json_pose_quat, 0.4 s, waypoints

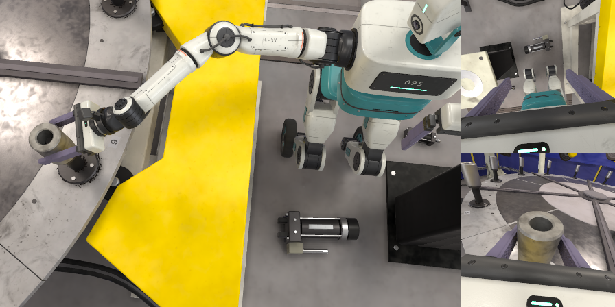R 424 -961 233, 30 -89 -35, -95 -31 -1, 79. L 373 -9 368, 0 0 -100, 0 -100 0, 128. Camera 722 -456 1172, -33 -2 -94, -10 99 2
{"right": {"position": [0.424, -0.961, 0.233], "rotation": [0.333, 0.664, -0.483, 0.464], "gripper": 0.079}, "left": {"position": [0.373, -0.009, 0.368], "rotation": [0.000, 1.000, 0.001, -0.001], "gripper": 0.128}}

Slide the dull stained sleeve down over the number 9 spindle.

{"right": {"position": [0.423, -0.960, 0.228], "rotation": [0.334, 0.663, -0.483, 0.464], "gripper": 0.069}, "left": {"position": [0.373, -0.007, 0.368], "rotation": [0.001, 1.000, 0.001, 0.000]}}
